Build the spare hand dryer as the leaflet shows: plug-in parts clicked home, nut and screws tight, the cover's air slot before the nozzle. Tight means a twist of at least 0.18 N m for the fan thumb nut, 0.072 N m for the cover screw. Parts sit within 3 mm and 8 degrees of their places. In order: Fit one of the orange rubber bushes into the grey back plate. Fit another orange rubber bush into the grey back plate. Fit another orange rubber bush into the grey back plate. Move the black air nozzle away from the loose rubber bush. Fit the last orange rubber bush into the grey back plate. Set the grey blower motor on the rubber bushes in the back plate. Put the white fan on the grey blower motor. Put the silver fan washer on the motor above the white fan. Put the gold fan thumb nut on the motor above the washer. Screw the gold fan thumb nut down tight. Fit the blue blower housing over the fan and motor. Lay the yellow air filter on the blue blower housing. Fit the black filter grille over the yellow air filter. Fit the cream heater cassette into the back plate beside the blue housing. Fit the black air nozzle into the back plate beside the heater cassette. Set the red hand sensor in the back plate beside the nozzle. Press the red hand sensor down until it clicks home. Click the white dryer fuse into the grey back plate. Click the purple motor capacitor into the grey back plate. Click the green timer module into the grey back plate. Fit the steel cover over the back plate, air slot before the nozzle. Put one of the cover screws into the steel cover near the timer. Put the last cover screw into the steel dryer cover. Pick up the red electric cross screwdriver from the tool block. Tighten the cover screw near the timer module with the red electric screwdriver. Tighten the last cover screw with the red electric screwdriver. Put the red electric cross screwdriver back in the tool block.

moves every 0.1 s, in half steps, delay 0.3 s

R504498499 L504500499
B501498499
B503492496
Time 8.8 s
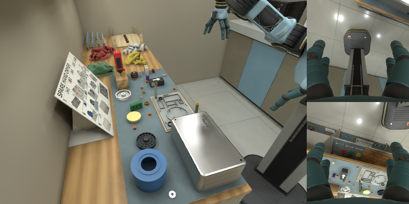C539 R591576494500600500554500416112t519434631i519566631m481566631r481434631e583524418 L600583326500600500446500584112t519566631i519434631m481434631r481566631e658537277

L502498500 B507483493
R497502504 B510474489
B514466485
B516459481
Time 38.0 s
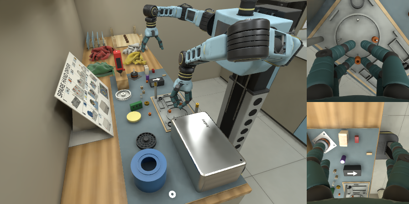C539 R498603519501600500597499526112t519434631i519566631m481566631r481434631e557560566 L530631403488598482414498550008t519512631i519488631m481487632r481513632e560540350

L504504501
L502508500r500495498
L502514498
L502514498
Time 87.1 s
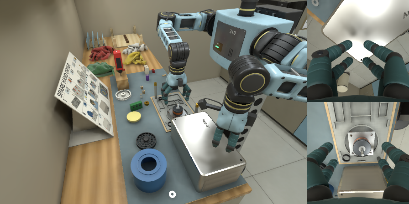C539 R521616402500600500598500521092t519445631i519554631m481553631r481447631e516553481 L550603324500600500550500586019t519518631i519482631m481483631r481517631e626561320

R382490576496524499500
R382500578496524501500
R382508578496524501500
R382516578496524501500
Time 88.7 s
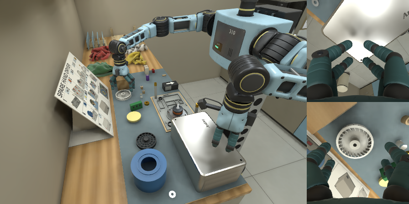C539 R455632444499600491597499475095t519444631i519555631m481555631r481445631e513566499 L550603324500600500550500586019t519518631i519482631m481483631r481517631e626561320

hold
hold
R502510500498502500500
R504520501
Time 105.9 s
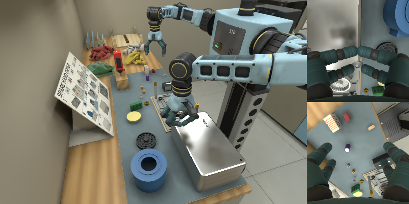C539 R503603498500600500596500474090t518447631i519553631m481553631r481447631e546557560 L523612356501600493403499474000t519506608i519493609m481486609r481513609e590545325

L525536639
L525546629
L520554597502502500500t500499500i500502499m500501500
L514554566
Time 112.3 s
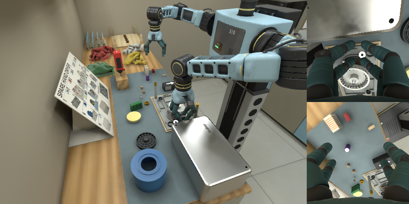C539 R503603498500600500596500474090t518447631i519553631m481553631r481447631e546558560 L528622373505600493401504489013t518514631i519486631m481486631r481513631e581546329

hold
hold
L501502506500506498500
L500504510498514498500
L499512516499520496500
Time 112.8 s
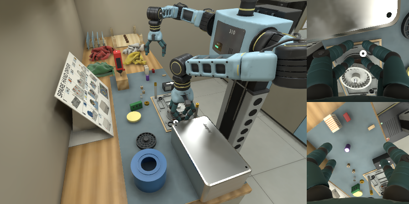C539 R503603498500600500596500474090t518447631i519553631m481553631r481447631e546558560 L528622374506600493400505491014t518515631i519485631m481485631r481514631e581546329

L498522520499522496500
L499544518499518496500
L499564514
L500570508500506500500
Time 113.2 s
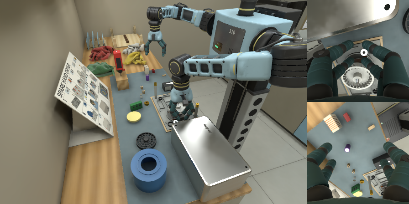C539 R503603498500600500596500474090t518447631i519553631m481553631r481447631e546558560 L528624375507599492400507498014t518515631i519485631m481485631r481514631e579546330

L501566504
L502550502
L502534500
L504518501
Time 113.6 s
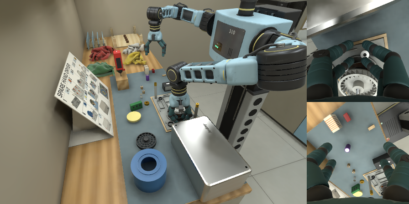C539 R503603498500600500596500474090t518447631i519553631m481553631r481447631e546558560 L527633378508599491400508505014t518515631i519485631m481485631r481514631e574549333

L506508499
L511504498r500501500
L515504497
L519504497r500501501
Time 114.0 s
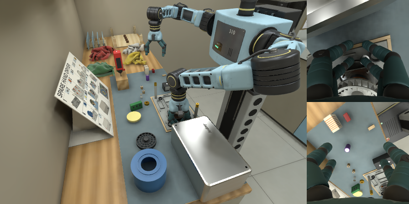C539 R503603498500600500596500474090t518447631i519553631m481553631r481447631e546558560 L527638378507599491400508505014t518515631i519485631m481485631r481514631e572552333

L521504498r500501501
L521504498
L523504498
L523504498r500497500
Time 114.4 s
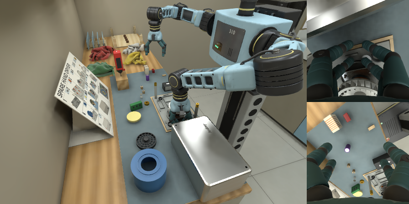C539 R503603498500600500596500474090t518447631i519553631m481553631r481447631e546558560 L529638378506599491400507505014t518515631i519485631m481485631r481516631e574552332

L522504500
L516504499r500496500
hold
Lr500496500
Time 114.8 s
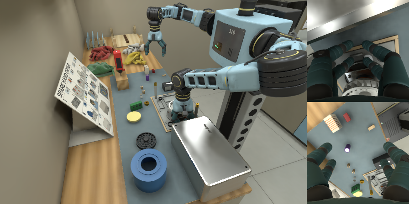C539 R503603498500600500596500474090t518447631i519553631m481553631r481447631e546558560 L531638378506599491400507505014t518515631i519485631m481485631r481518631e575552331

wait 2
L508504500501496496500
L512504500501494492500
L514504501504492491500
L514502501504492491500
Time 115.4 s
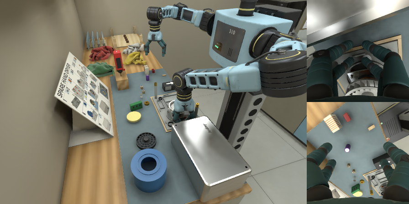C539 R503603498500600500596500474090t518447631i519553631m481553631r481447631e546558560 L532638378506599491400507505014t518515631i519485631m481485631r481515631e576552331

L510500500r500498500
L506498499e498496502
L502494498e495492505
L498490500500498500500t500506500i500495500m500494500r500505500
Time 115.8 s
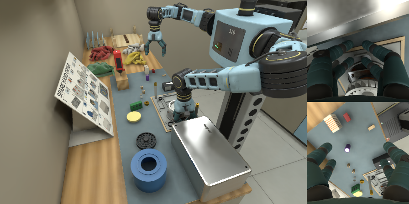C539 R503603498500600500596500474090t518447631i519553631m481553631r481447631e546558560 L533638378510599493401510502014t518515631i519485631m481485631r481515631e576553331

L492490500497492506500t500507500i500493500m500493500r500508500
L487494502494486513500r500508500
L483496503488482518500i500497500
L483498505488482520500
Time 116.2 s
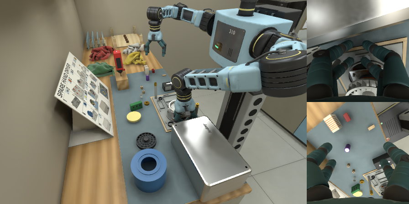C539 R503603498500600500596500474090t518447631i519553631m481553631r481447631e546558560 L534638378512599494401512500019t518518631i519482631m481482631r481515631e576552331

L487498504491486515500
hold
hold
hold
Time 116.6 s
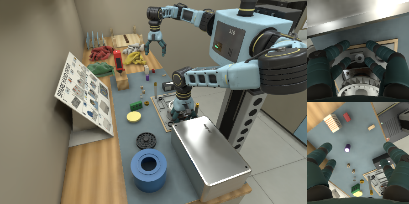C539 R503603498500600500596500474090t518447631i519553631m481553631r481447631e546558560 L531637378503599489401502490027t518522631i519478631m481478631r481522631e575551332

hold
L504502499500498500500
L506504499500496500500
L508504500500494500500
L508504500500492502500
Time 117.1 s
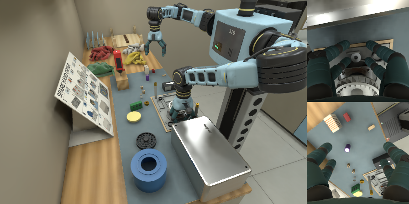C539 R503603498500600500596500474090t518447631i519553631m481553631r481447631e546558560 L530637378502599488401500488027t518522631i519478631m481478631r481522631e574551332

L506504499500492502500
L506506499500492502500
L504510499
L504514499
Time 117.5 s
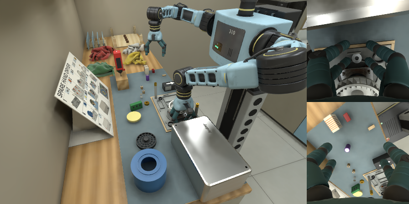C539 R503603498500600500596500474090t518447631i519553631m481553631r481447631e546558560 L531638378502599488401500485027t518522631i519478631m481478631r481522631e575551332

hold
hold
hold
Lt500494500i500505500m500504500r500495500
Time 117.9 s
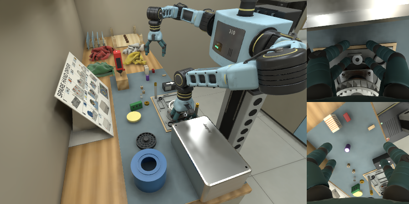C539 R503603498500600500596500474090t518447631i519553631m481553631r481447631e546558560 L531639378501599488402499482027t518522631i519478631m481478631r481522631e575552332

hold
Li500505500m500504500r500495500
Li500503500m500504500r500496500
Lt500495498i500506498m500506498r500493498
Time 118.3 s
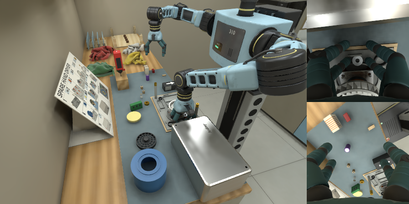C539 R503603498500600500596500474090t518447631i519553631m481553631r481447631e546558560 L531640378501599488402499481022t518519631i519480631m481479631r481520631e575552332

Lt500491496i500512495m500512496r500487495
Lt500501500i500500501m500502500r500499500
Li500496502m500500502r500500501
L502502500t500505502
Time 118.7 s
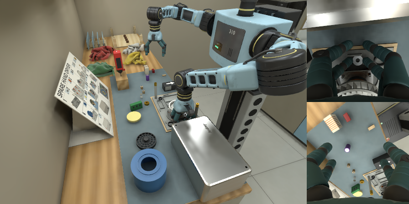C539 R503603498500600500596500474090t518447631i519553631m481553631r481447631e546558560 L531640378501599488402499481014t518515631i519485631m481483631r481517631e575552332

hold
Li500499500
hold
hold
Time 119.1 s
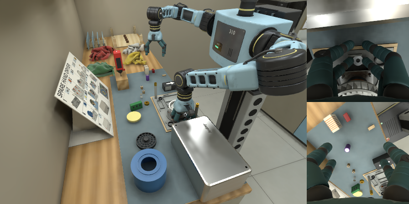C539 R503603498500600500596500474090t518447631i519553631m481553631r481447631e546558560 L531640378501599488402499482014t518515631i519485631m481485631r481516631e575552332

L502500500r500498500
L502496500
L502488500
L502482500m500501500
Lr500498499
Lm500501499r500500499
L502496498m500500499
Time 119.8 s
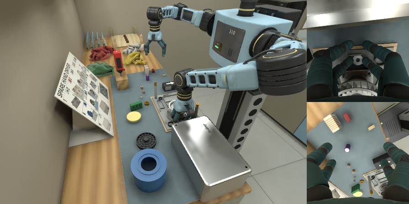C539 R503603498500600500596500474090t518447631i519553631m481553631r481447631e546558560 L531639378502599488402499482015t518515631i519485631m481484632r481516632e575551332

Lr500501500
hold
hold
L501480496502496500500
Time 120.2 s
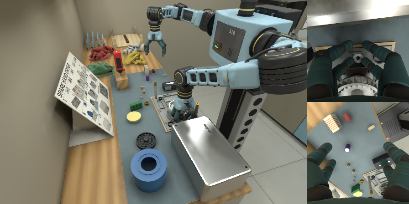C539 R503603498500600500596500474090t518447631i519553631m481553631r481447631e546558560 L531637378502599488402499482015t518515631i519485631m481485631r481515631e575551332

L501462492502492500500
L501446486504488501500
L504444480502486500500
L505452471502490500500
L509464465
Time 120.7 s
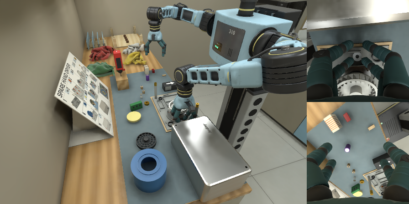C539 R503603498500600500596500474090t518447631i519553631m481553631r481447631e546558560 L531633377502599489402499478015t518515631i519485631m481484631r481515631e578549330

L511480465
L510490469e525496488
L509496471e520496492
L509498475
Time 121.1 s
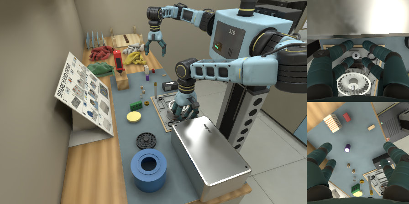C539 R503603498500600500596500474090t518447631i519553631m481553631r481447631e546558560 L532626372502600490403499474015t518515631i519485631m481484631r481515631e584548327

L508500481
L504498489
L498490502
L489478514500504500500
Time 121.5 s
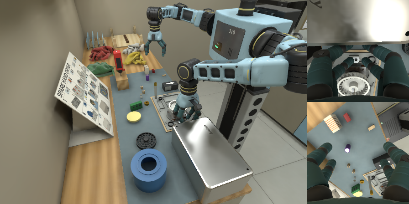C539 R503603498500600500596500474090t518447631i519553631m481553631r481447631e546558560 L533626369502600490403499474015t518515631i519484631m481484631r481515631e587548326

L486462520500514500500
L488450520500524500500
L491442517500532500500
L493440515500534500500
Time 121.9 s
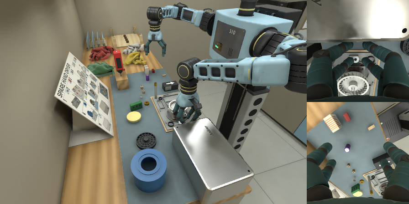C539 R503603498500600500596500474090t518447631i519553631m481553631r481447631e546558560 L532624369502599490403499475015t518515631i519484631m481484631r481515631e586547326

L494448511500530500500
L497460507500524500500
L499476504
hold
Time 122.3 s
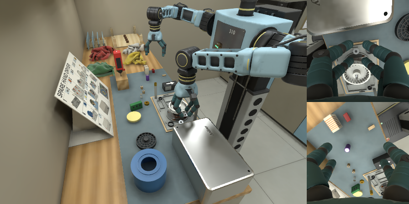C539 R503603498500600500597500474090t518447631i519553631m481553631r481447631e546558560 L530615372500599490400499491015t518515631i519484631m481484631r481515631e585544327

hold
L502498500
hold
hold
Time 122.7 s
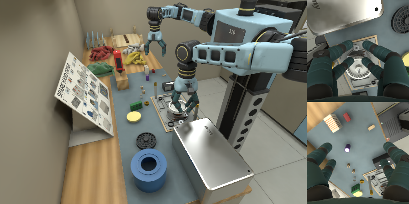C539 R503603498500600500596500474090t518447631i519553631m481553631r481447631e546558560 L529611373499599490400499499015t518515631i519484631m481484631r481515631e585543328

Lt500503501i500498501m500497501r500503501
Lt500515504i500486504m500485504r500515504
Lt500532504i500468504m500468504r500533504
Lt500539500i500457500m500457500r500543500
Lt500535496i500462496m500463496r500537496
hold
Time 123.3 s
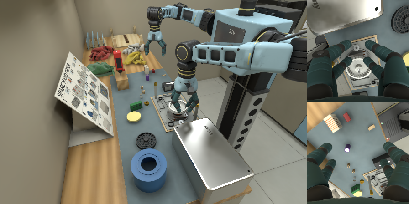C539 R503603498500600500596500474090t518447631i519553631m481553631r481447631e546558560 L529611373499599490400499499031t518525634i519477634m481477634r481523634e585543328

Lm500489497r500511497
hold
hold
L502500500500514500500t500488500i500512500m500512500r500488500
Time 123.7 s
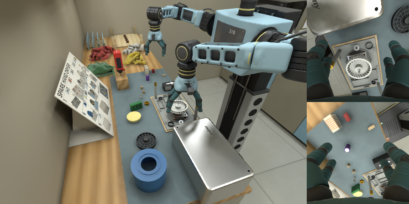C539 R503603498500600500596500474090t518447631i519553631m481553631r481447631e546558560 L529611373499599490400499499112t518564632i519436632m481437632r481563632e585543328

L502500500500528500500m500512500r500488500
L504500503498548500500t500489500i500511500m500511500r500489500
L504500503498562500500t500489499i500510499m500510499r500490499e504498499
L505500505498570500500t500489497i500511499m500511499r500489499
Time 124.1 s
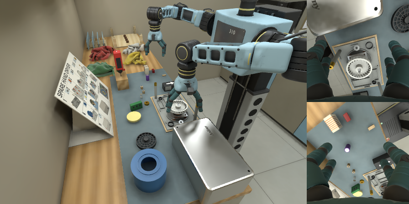C539 R503603498500600500596500474090t518447631i519553631m481553631r481447631e546558560 L529611373499599490400499503103t518559632i519440632m481440632r481560632e585543328

L503502505500574500500t500489492i500511495m500511495r500489495
L503502505500576500500t500483483i500513487m500513487r500487487
L504504503500576502500t500485484i500516483m500517483r500483483
L504502503500576502500t499489488i500514485m500514485r500486485
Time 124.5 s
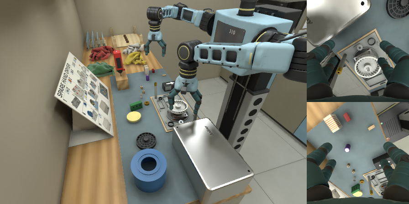C539 R503603498500600500596500474090t518447631i519553631m481553631r481447631e546558560 L529611374496599490409500540071t518543628i519455630m481455630r481545630e586543327

L504502503498576502500t500492493i500510489m500510489r500490489
L503502505498576502500t500492496i500508493m500508493r500492493e511504494
L503504505500574502500t500498498i500508496m500508496r500492496
L503504505500574500500t500497499i500502498m500502498r500498498
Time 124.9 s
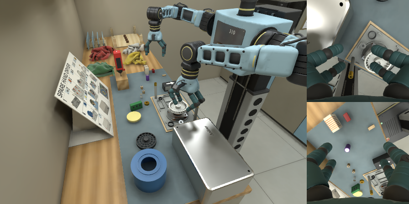C539 R503603498500600500596500474090t518447631i519553631m481553631r481447631e546558560 L529611375492599492430500571040t518527612i519471614m481471614r481529614e588544326

L504504503500576500500t500498500i500503499m500503499r500497499
L504504503500576500500t500497499i500503498m500503498r500497498
L504506503500576502500t500499500i500501500m500501500r500499500
L504506503500576502500t500498499i500504498m500504498r500496498e511504496
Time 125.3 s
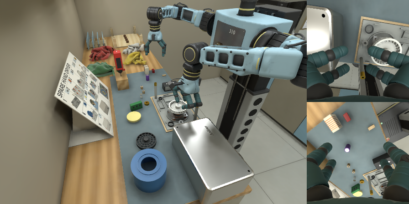C539 R503603498500600500596500474090t518447631i519553631m481553631r481447631e546558560 L529612375489599496465500594028t519522609i519478609m481478609r481522609e590545325

L504506503500576502500t500500501i500501501m500500501r500500501
L503506505500576502500i500500501
L503506505500576502500i500499501m500499501r500501501
L501508504502576500500
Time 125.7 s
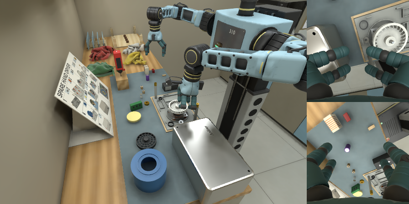C539 R503603498500600500596500474090t518447631i519553631m481553631r481447631e546558560 L530613376487599501508500600023t519519608i519480608m481481608r481519608e592547324

L502508502502576500500
L504510503502576500500
L504510503500576502500
L503512505500576502500e494506501
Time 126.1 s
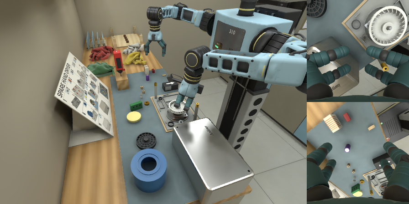C539 R503603498500600500596500474090t518447631i519553631m481553631r481447631e546558560 L530614377488599506548500588024t519520609i519480609m481480609r481520609e593548323

L501514504500576500500e492502500
L501516504502576500500e487504504
L501518504502576500500e487502504
L504522503502574500500e485510503
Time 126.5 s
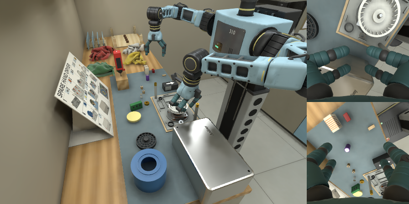C539 R503603498500600500596500474090t518447631i519553631m481553631r481447631e546558560 L530616377491599511580501560024t519520610i519480609m481480609r481520609e593550323

L504528503500568500500e483512503
L504536503500556500500e481514505
L502538502500540500500e483510505
L502530502
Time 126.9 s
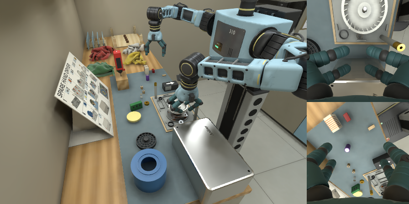C539 R503603498500600500596500474090t518447631i519553631m481553631r481447631e546558560 L530619378497599514598500521024t519520610i519480609m481480609r481520609e591551323

L502516500500510500500
hold
hold
hold
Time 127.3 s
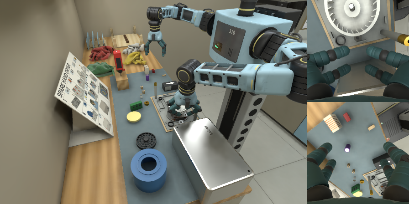C539 R503603498500600500596500474090t518447631i519553631m481553631r481447631e546558560 L530625379500599515600500499024t519520610i519480609m481480609r481520609e589553324

L502520500502500502500
L502542500
L502564498
L502574498
L502576498
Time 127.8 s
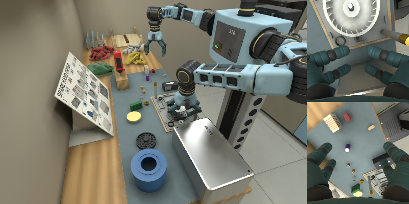C539 R503603498500600500596500474090t518447631i519553631m481553631r481447631e546558560 L530626379500599515600500498024t519520610i519480609m481480609r481520609e588553324

L504572499
L504558501
L504542501
L502524500
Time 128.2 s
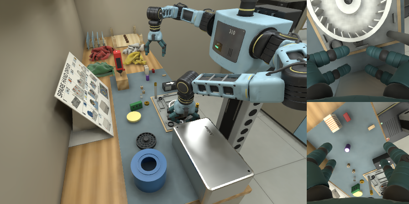C539 R503603498500600500596500474090t518447631i519553631m481553631r481447631e546558560 L530639378500599515600500498024t519520610i519480609m481480609r481520609e586558325

hold
Lt500501500
Lt500495500i500505500m500505500r500495500
hold
